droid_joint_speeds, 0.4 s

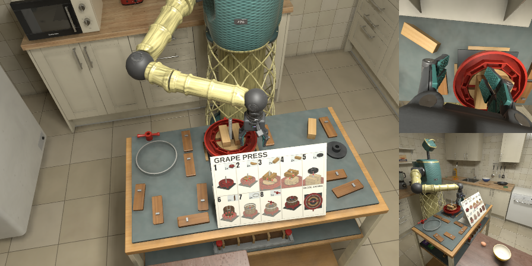R joints 80 23 88 99 80 86 -103, 697 72 1007, 0 0 -100, 0 -100 0, 78. Torso joints 820. Base. Camera 1598 35 2110, -64 -13 -76, -11 99 -8

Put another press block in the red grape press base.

[-0.07, -0.42, 0.00, -0.39, -0.06, -0.01, 0.46, 0.00, 0.002, 0.000, 0.000, 0.000]
